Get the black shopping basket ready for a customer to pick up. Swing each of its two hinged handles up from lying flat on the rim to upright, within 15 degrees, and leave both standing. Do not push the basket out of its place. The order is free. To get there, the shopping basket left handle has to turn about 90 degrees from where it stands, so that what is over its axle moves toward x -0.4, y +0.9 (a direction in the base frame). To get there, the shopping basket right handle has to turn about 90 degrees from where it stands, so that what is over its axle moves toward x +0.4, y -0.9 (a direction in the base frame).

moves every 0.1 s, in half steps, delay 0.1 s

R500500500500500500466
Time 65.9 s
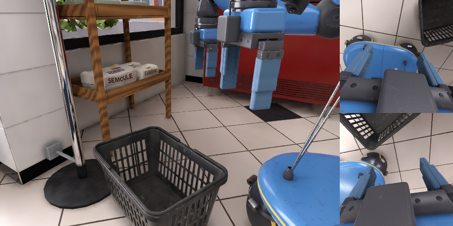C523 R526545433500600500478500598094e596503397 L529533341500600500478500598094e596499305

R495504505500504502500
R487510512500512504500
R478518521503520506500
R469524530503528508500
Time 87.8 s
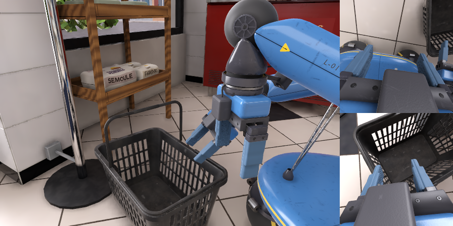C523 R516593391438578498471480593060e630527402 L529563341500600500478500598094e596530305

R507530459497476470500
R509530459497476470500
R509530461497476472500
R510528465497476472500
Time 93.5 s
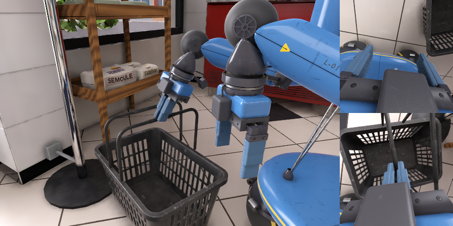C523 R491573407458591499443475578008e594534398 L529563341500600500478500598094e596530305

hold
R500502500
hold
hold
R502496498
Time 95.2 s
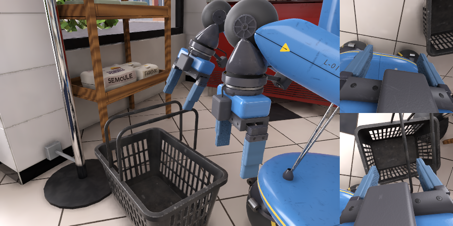C523 R504556401459591499443475578080e602534397 L529563341500600500478500598094e596530305

hold
hold
hold
hold
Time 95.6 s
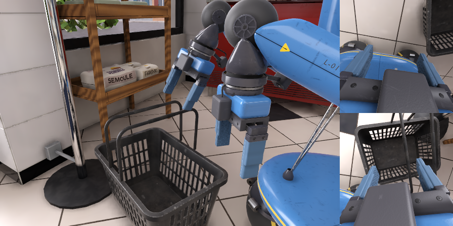C523 R504556401459591499443475578080e601534397 L529563341500600500478500598094e596530305

hold
hold
hold
hold
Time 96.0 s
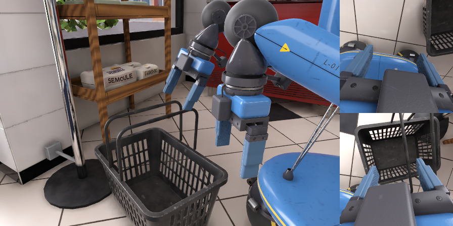C523 R504556401459591499443475578080e601534397 L529563341500600500478500598094e596530305

done
